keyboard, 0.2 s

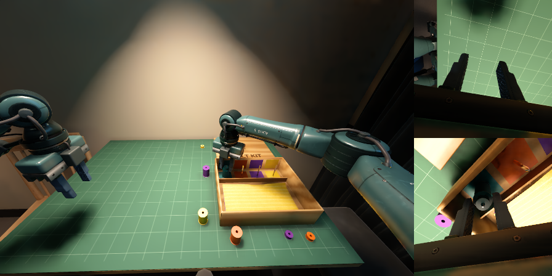R 80 397 429, 0 100 0, 87 0 -48, 30. L -340 294 249, 0 100 -1, -3 1 100, 44. Base. Head -1 31. Camera 1260, 0 52 86, 100 0 0

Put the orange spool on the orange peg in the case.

R> r4
